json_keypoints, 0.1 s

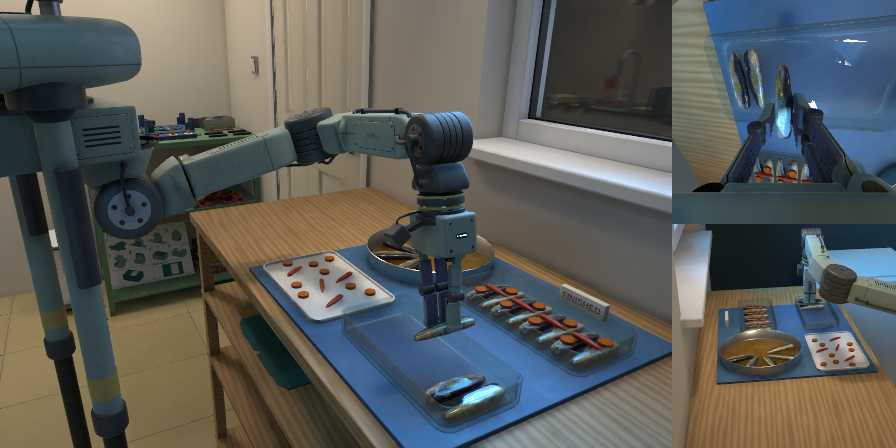R 461 -522 91, -6 -18 -98, 30 94 -19, 22. Base. Camera -75 -880 451, 63 70 -34, 74 -67 0
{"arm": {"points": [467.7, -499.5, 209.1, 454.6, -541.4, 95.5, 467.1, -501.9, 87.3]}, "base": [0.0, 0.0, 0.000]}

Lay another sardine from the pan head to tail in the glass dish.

{"arm": {"points": [447.1, -509.2, 198.7, 435.9, -552.5, 85.5, 445.8, -513.8, 77.0]}, "base": [-0.2, 0.1, 0.000]}
